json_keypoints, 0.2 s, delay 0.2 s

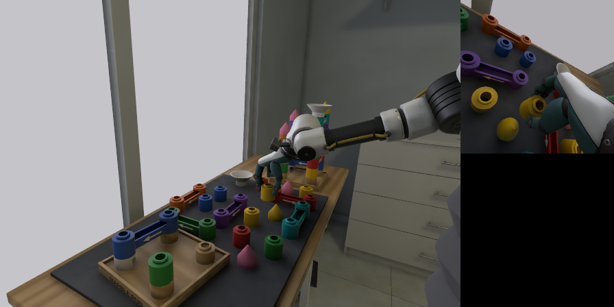R 357 -597 87, 0 0 -100, 82 -57 0, 35, tips 15 21 124, 24 71 126, 6 71 125, -9 40 60, -21 39 54. Base. Camera 291 176 410, 23 -94 -27, -97 -24 2
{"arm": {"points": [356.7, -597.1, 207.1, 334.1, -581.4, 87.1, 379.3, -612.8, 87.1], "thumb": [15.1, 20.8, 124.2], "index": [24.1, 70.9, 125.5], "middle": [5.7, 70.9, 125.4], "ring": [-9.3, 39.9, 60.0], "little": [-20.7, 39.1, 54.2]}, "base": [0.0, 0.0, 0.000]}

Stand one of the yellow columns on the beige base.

{"arm": {"points": [406.9, -501.6, 234.5, 390.2, -489.6, 114.6, 423.5, -512.7, 114.5], "thumb": [14.8, 29.3, 123.1], "index": [22.8, 65.2, 124.6], "middle": [6.3, 66.2, 124.4], "ring": [-9.7, 40.9, 57.1], "little": [-21.0, 40.5, 51.7]}, "base": [0.0, -0.1, 0.000]}
